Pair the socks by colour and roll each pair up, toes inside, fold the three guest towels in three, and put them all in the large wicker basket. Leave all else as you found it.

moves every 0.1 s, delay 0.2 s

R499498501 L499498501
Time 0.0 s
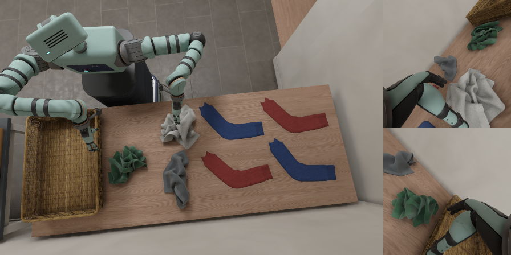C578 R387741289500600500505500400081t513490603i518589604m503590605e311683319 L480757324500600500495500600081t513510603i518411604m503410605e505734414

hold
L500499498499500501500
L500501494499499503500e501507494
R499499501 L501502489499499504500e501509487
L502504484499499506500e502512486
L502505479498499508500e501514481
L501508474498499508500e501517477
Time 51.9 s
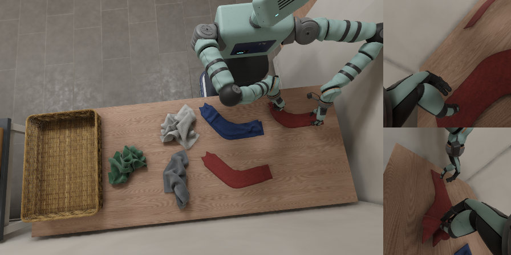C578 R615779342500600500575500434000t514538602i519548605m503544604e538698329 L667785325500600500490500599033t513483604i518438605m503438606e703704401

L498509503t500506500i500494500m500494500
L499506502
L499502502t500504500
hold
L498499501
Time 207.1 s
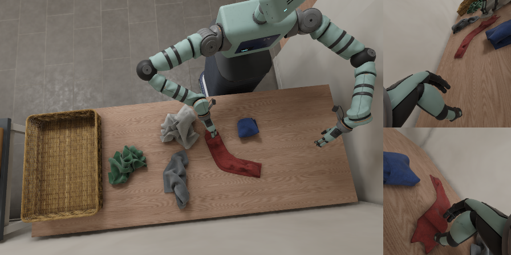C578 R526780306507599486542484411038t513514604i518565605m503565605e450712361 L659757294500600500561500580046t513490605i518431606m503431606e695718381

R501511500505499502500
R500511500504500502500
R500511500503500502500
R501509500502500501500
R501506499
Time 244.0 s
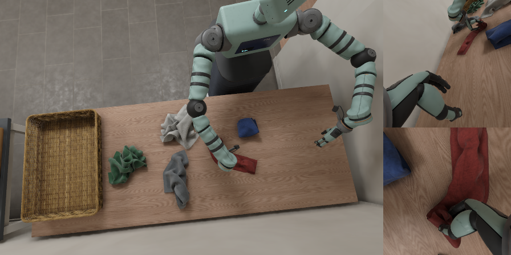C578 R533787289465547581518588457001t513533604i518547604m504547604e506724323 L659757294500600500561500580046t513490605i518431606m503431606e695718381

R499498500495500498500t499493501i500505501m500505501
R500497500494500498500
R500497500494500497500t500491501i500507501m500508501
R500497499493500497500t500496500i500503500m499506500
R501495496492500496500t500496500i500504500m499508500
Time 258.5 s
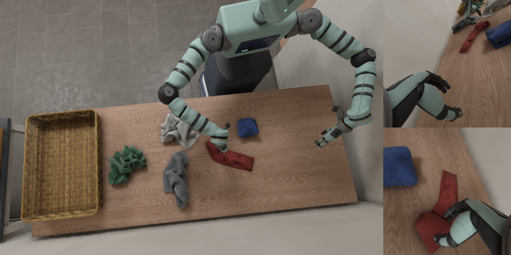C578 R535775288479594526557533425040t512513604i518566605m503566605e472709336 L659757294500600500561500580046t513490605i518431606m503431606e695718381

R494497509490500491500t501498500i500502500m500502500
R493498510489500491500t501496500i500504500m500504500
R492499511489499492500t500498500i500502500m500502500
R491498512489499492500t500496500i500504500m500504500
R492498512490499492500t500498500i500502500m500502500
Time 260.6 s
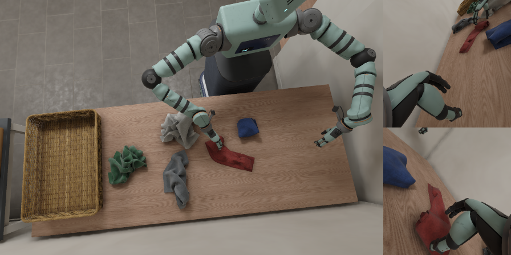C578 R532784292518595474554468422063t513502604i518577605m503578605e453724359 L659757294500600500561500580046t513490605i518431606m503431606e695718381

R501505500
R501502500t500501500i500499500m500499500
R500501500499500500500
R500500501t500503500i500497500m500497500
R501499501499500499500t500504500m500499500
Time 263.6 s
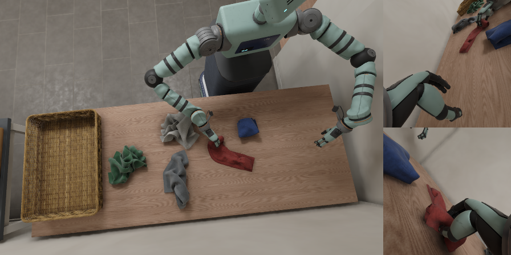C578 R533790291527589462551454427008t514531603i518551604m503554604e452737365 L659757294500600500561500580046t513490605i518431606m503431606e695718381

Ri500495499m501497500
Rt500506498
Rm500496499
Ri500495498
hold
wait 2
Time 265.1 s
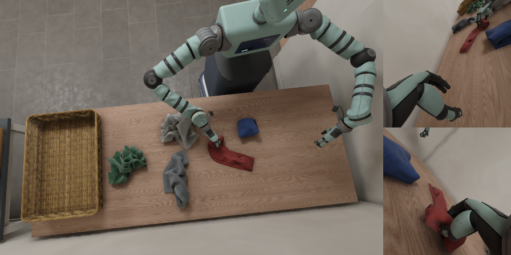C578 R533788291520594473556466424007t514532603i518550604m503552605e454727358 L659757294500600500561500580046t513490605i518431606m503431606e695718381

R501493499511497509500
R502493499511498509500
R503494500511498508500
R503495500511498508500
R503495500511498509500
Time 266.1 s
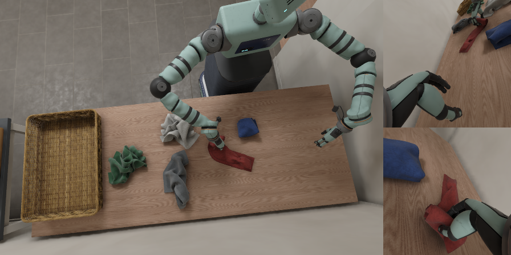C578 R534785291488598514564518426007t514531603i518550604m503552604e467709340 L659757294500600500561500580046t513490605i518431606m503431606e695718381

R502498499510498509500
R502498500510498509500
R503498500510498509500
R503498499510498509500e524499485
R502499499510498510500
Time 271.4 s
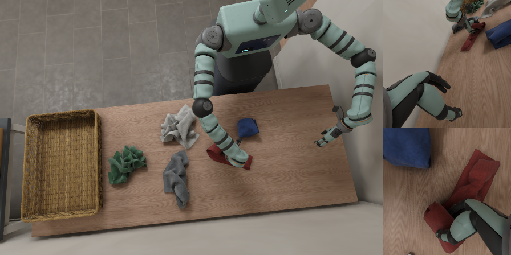C578 R537785285434556550544583466023t512521604i518557605m503557605e510715321 L659757294500600500561500580046t513490605i518431606m503431606e695718381

R509491494492500490500t500498500i500502500m500503500
R505490496492500489500t500498500
R501489500492500489500t500497500i500502500m500503500
R498488503492500489500t500497500i500503500m500503500e475489506
R496486503492499489500t500497500
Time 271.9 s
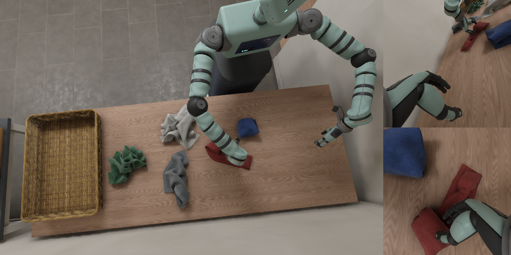C578 R541782281445572542558569457029t512519604i518560605m503560605e501711323 L659757294500600500561500580046t513490605i518431606m503431606e695718381

R496485504491499489500t500496500i500504500m500504500
R496485504491499488500i500502500m500502500
R495487505492498488500t500495500i500505500m500505500
R494490505492498488500t500498500i500502500m500502500
R494492505492499488500t500495500i500505500m501505500
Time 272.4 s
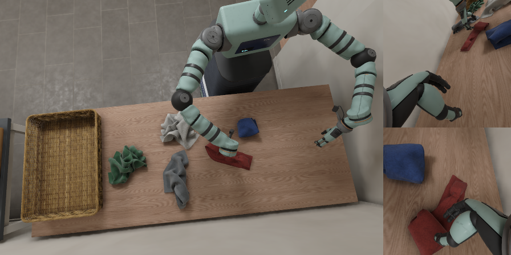C578 R540776282462588527571547448038t512514604i518564605m503565605e484706329 L659757294500600500561500580046t513490605i518431606m503431606e695718381

R493495506492499488500t501498500i500502500m501502500
R493497506492498488500t501495500i500505500m500505500
R492497507493498488500t500498500i500502500m500501500
R491498508493499488500t500495500i500505500m500505500
R491498508492499488500t500498500i500502500m500501500
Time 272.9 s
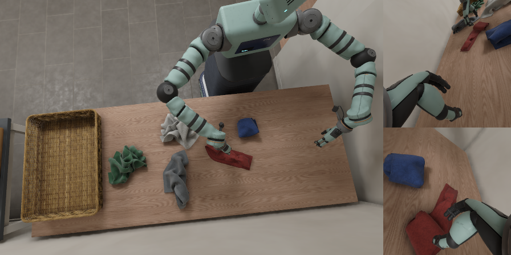C578 R537773284483598512581521445048t513509604i518570605m504570605e470706338 L659757294500600500561500580046t513490605i518431606m503431606e695718381

R490498509492498488500t500495500i500505500m500505500
R489499509493498489500t500498500i500501500m500502500
R491499508494499491500t500496500i500503500m500504500
R494499506496499493500
R497499503
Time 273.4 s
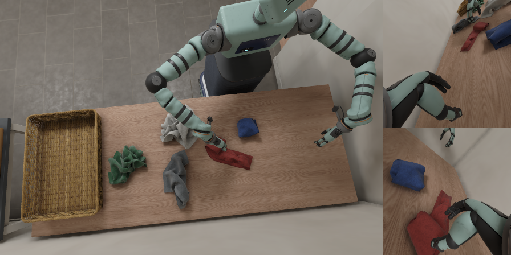C578 R532773288504600497584495447057t513505604i518574605m504574605e459707349 L659757294500600500561500580046t513490605i518431606m503431606e695718381

hold
hold
hold
R500498502
hold
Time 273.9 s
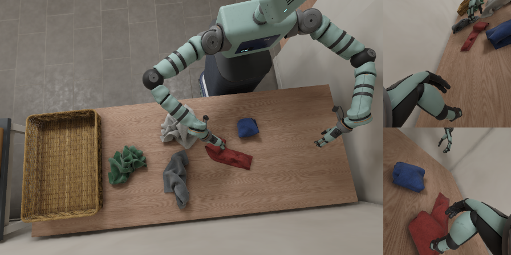C578 R531773289509599495584490447061t513503604i518576605m503576605e458707350 L659757294500600500561500580046t513490605i518431606m503431606e695718381

R499499501499502499500t500498500i500502500m500502500
R499500500498505499500
R498502500498508498500t500495500i500505500m500504500
R498504500497511496500
R498507501496511495500t500496500i499504500m500504500
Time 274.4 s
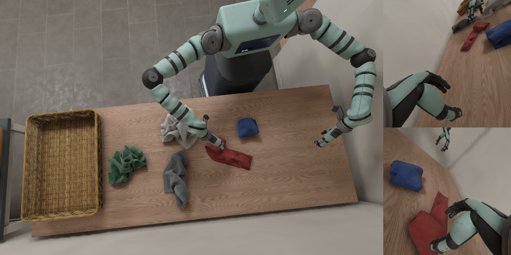C578 R531774288511599492580487442065t513501604i518578605m503578605e457707351 L659757294500600500561500580046t513490605i518431606m503431606e695718381

R499508501495509495500t500497500i499503500m500503500
R499508501494507495500m500503500
R499509501494504494500
R500511501494502493500t500499500
R500514502493501493500
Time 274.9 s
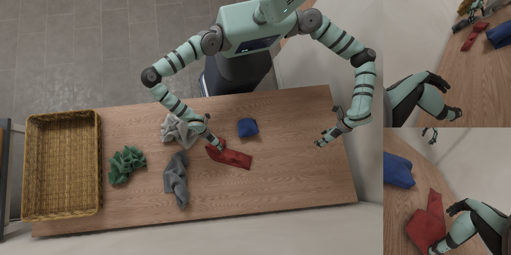C578 R530779288519596481568473432075t512496604i517583605m503583605e454712355 L659757294500600500561500580046t513490605i518431606m503431606e695718381

R499514502493500494500
R499512501
R500509500
R501507500
R501504500t500501500
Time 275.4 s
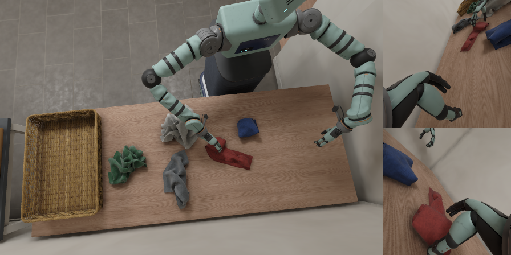C578 R531786288527593474565463434076t512495604i517583605m503583605e453725359 L659757294500600500561500580046t513490605i518431606m503431606e695718381

R501501501499500500500
R500499502499500499500t500503501i500499500
R500499502499500499500t500507501i500496501m500498500
R500499501499500499500t500504500i500496500m500496500
R500499501499500499500t500503500i500499500m500499500
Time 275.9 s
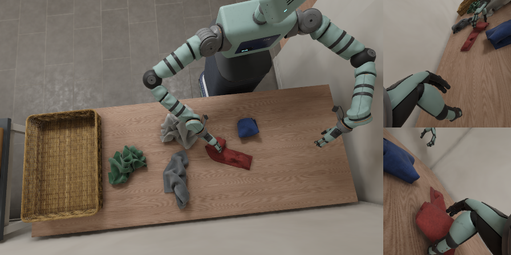C578 R531788288527592473565461435072t513498605i517582606m503583605e453727359 L659757294500600500561500580046t513490605i518431606m503431606e695718381

R500500501498500499500t500498499m500499500
R500499502498500499500t500502500i500497500m500496500
R500499502498500498500t500503500i500498500m500498500
R500499501498500498500t500508501i500495501m500497500
R500500501498500498500t500512500i500494500m500496500
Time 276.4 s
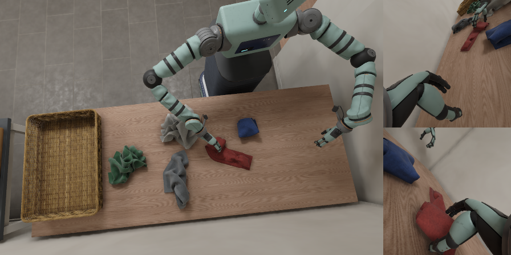C578 R531788288530591470564458436065t513501605i517578606m503579605e452730361 L659757294500600500561500580046t513490605i518431606m503431606e695718381

Ri500494500
R499499501498501499500t500507500i500495500
Rt500507499i500494499m500494499
R500499502499500498500t501507499i500493499m500493499
Rt501507498i500493499m500493499
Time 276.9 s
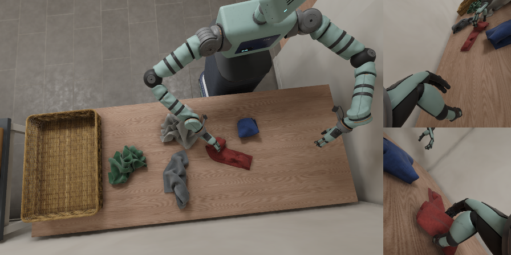C578 R531788288532589467563454437046t513513605i517570606m503574605e452733363 L659757294500600500561500580046t513490605i518431606m503431606e695719381

R500499501498500499500t500508499i500493500m500493500
R500500501t500507499i500494499m500493500
R500500501499500499500t500506499i500494499m500494500
R500499501499500499500t500506499i500494499m500494500
R500499502499500499500t500505499
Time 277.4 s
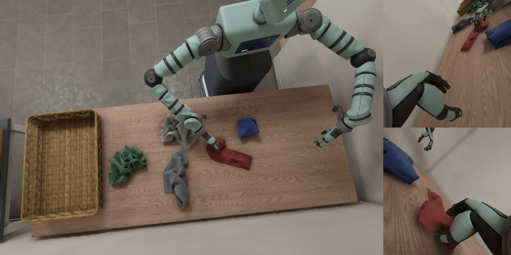C578 R531789288534587465562452438026t513523603i517560604m504563604e452736365 L659757294500600500561500580046t513490605i518431606m503431606e695718381

R500499502499500499500t500505500i500496500m500496500
R500499501499500499500i500497500m500497500
R500500501499500499500t500504500i500496500m500497500
R500500502499500499500t500504499i500496499m500496499
R500499502499500499500t500505499i500495499
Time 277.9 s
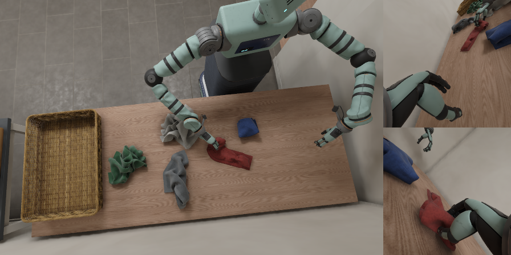C578 R531789288536586464561449439015t513529603i517555604m504558605e452738366 L659757294500600500561500580046t513490605i518431606m503431606e695718381

R499499501499500499500m500497500
R499499501499500499500
R500500502499500499500t500504499i500496499m500497500
R500500502499500499500t500505499i500495499
R500500501499500499500m500497499
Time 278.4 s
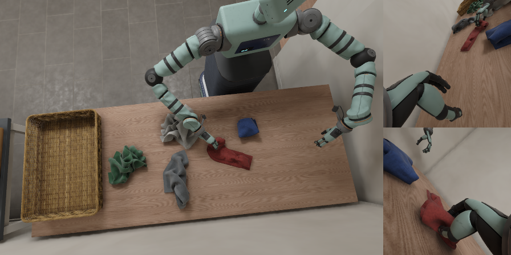C578 R530789288537585463560447440011t513531603i517554604m504555605e452740368 L659757294500600500561500580046t513490605i518431606m503431606e695718381

R500499501499500499500
R500499502i500495499m500497499
R500499502499500500500t500505498
hold
Rt500506498
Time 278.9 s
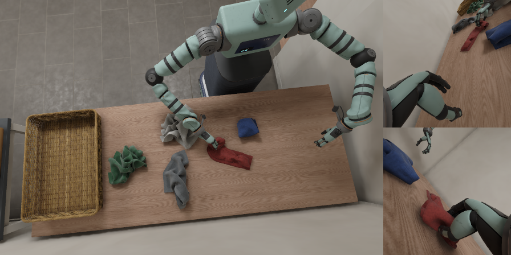C578 R530790288538584461559446440010t513531603i517553605m503553604e452741369 L659757294500600500561500580046t513490605i518431606m503431606e695719381

R500499501i500494499
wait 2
Rm500497499
hold
R500498501501500501500
R501496500503499503500
R502494500506499506500
R503492500509499508500
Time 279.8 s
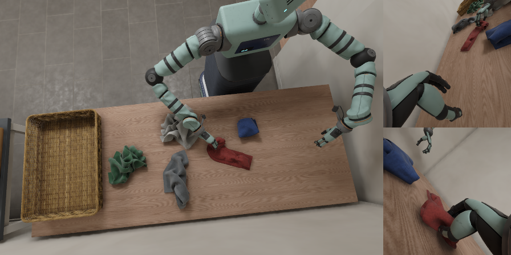C578 R530789288537585463560448440009t513531603i518552605m503553604e452739367 L659757294500600500561500580046t513490605i518431606m503431606e695719381

R503491499510499509500
R502492499510500510500
R502493499510500511500
R502494499510499511500i500495498e516461473
R502494500511499511500m500497500
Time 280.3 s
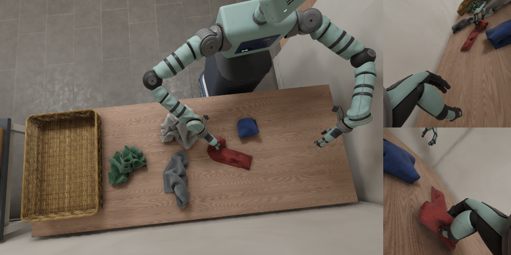C578 R531787287521596480568471433009t513530603i518552605m503553604e455719354 L659757294500600500560500580046t513490605i518431606m503431606e695718381

R502494499511499511500
R504495499510499510500
R504495500510500510500t501507498
R503495500510500511500
R503496499510499511500i500495499
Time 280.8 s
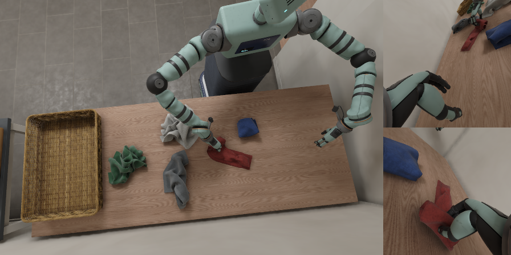C578 R532785287501600499572498431009t513530603i518551605m503552605e464705343 L659757294500600500561500580046t513490605i518431606m503431606e695719381

R504497499510499510500t500508498
R504497499510500511500
R503497499510500511500m500497499
R503498499510499510500t500509497i499494498
R503498499510499510500
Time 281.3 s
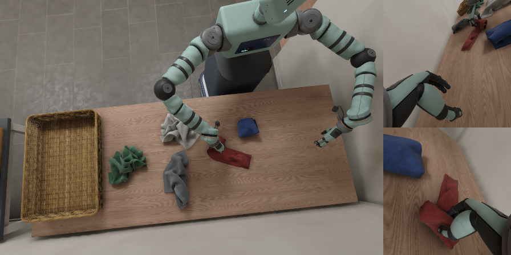C578 R533784286481596518570526434009t513530604i518551605m503552605e473703336 L659757294500600500561500580046t513490605i518431606m503431606e695718381

R503498499510499511500
R503498499510499511500
R503499499509500511500
R503499499509500511500
R503499499510499511500
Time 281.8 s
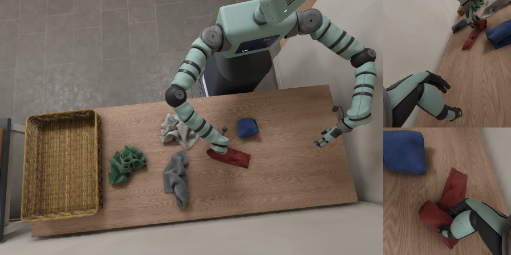C578 R534784286462585535563552442008t513530604i517551605m503551605e486703328 L659757294500600500561500580046t513490605i518431606m503431606e695718381

R503499499510499511500
R503500499509499511500
R502501499509499511500
R502502499509499511500
R503503499509500510500
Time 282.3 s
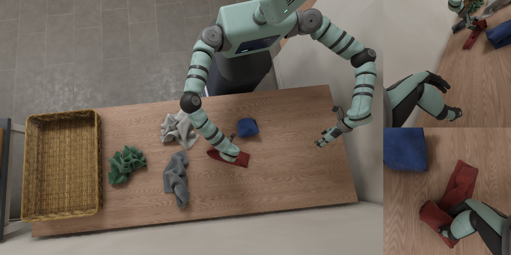C578 R535784285445567549550574455008t513530604i517550605m503551605e502706323 L659757294500600500561500580046t513490605i518431606m503431606e695718381

R502504500509500511500
R502504500508499510500
R502502500506499507500
R500501501504499504500
hold
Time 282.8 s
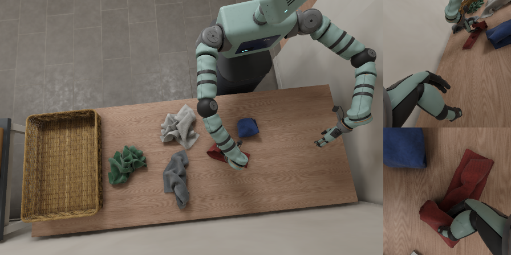C578 R536786284434548558536588469008t513530604i517550604m503551605e518714321 L659757294500600500561500580046t513490605i518431606m503431606e695718381

R499499502500500501500
hold
hold
hold
R500499501499500499500
R501499500497500497500
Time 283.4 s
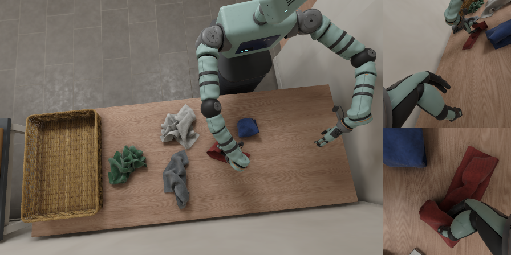C578 R536786284433545559534589470008t513530604i517550604m503551605e520716321 L659757294500600500561500580046t513490605i518431606m503431606e695718381

R502499499495500495500t500506498i500497499
R502500498494500494500t500499500i500501500m500502500
R503500498494500493500t500494501i501504501m500504501
R504499497494499492500
R504498497493500492500t500493500i501506500m500505500
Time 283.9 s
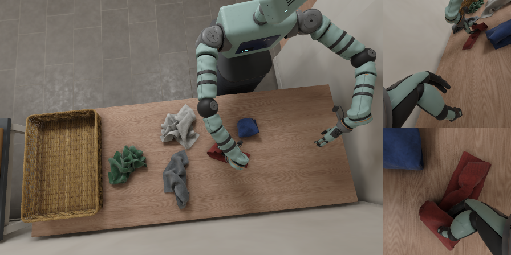C578 R538787283438556554542583463012t513528604i517552605m503553605e515713321 L659757294500600500561500580046t513490605i518431606m503431606e695718381

R504498497492500491500i500503500m500502500
R504497497492500490500t500496500i500504500m500504500
R504497496492500490500m500502500
R505497496491500490500t500498500i500502500m500503500
R505497496491500490500i500502500m500502500
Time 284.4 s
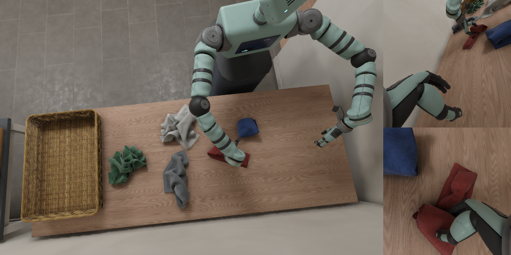C578 R541787280449574544556568452025t513520605i518558605m503558605e506710322 L659757294500600500561500580046t513490605i518431606m503431606e695718381

R505496497491500489500t500498500i500502500m500503500
R504495498491500489500t500498500i500502500
R503492498491500490500t500496500i500503500m500503500
R503487499491500490500t500498500
R502481500492499490500t500495500i500505500m500505500
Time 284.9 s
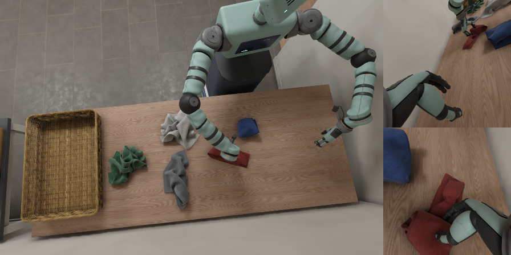C578 R545785277465589530567546442030t513518604i518561605m503561605e495708324 L659757294500600500561500580046t513490605i518431606m503431606e695718381

R502477500492498490500t500498500i500502500m500502500
R501478501492498490500t500494500i500506500m500505500e483492508
R500481502492499490500t500498500i500502500m500501500e483493509
R497487503492499490500t500494500i500506500m500506500
R493492506492498490500t500498500i500501500m500502500
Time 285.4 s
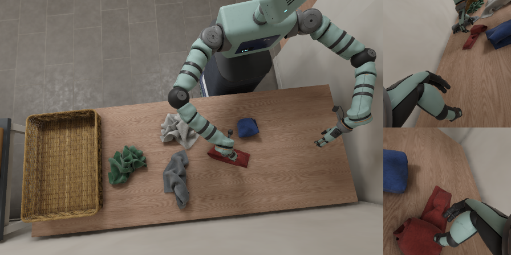C578 R546775276482597514575523438041t513513604i518567605m503566605e484703329 L659757294500600500561500580046t513490605i518431606m503431606e695718381

R489494510493498490500t500493500i500506500m500506500
R484494514493499491500t500498500i500501500m500502500
R480495518493499491500t500494500i500506500m500506500
R478496520494499491500t500498500i500502500m500502500
R480497517495499493500t500495500i500505500m500505500
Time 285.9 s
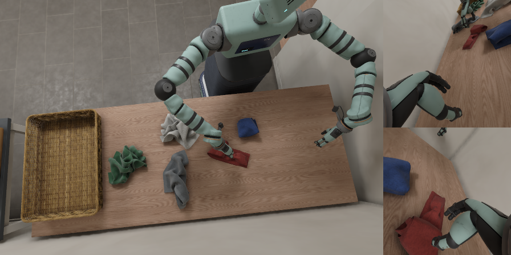C578 R540772281500600499579500439051t512507605i518571605m503572605e468702340 L659757294500600500561500580046t513490605i518431606m503431606e695718381

R485498513496499495500
R493499507
R499499503500500499500
R501499501
hold
